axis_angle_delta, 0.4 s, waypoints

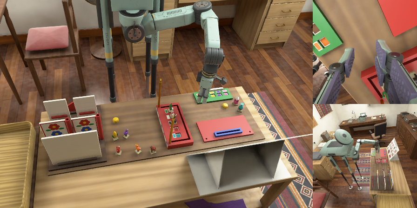R 593 298 869, -1 0 -100, 90 -43 -1, 32. Base. Camera 1439 -100 1782, -66 14 -74, 15 99 5

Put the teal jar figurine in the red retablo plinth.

position: 0.6 11.5 0.1; rotation: 0.02 0.00 1.00 46.8
base: 0.0 0.0 0.0
